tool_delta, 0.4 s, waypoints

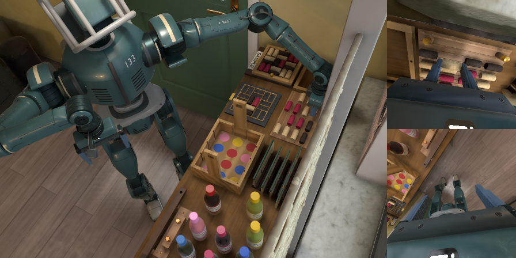R -376 869 526, 0 100 0, -91 0 -42, 110. L 330 1161 835, 0 100 2, -50 2 -86, 44. Base. Camera 1221, -11 82 55, 99 13 0

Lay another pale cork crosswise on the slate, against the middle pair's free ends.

R500500500 L465499489500498530493 B500500500
